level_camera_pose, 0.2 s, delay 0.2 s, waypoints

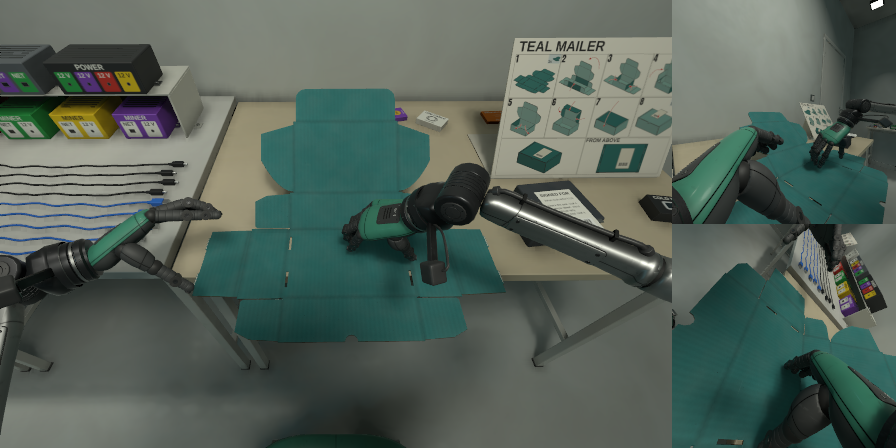R 83 463 324, 15 97 20, -95 9 29, 96, tips 15 -12 123, 21 104 125, 4 107 125, -13 107 122, -28 104 102. L -211 381 268, 85 53 2, -32 54 -78, 96, tips 15 12 123, 21 -106 124, 4 -107 125, -12 -107 122, -28 -105 102. Base. Head 0 42. Camera 1279, 0 77 64, 100 0 0
R521616331515597520405509529096t500500500i500500500m500500500r500500500l500500500 L447595317585553502468554422096t500500500i500500500m500500500r500500500l500500500 B500500500 E500500

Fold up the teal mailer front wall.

R522616334508599511402506518095t501500500i501500500m500499500 L447598310581558506461562432096 E501500
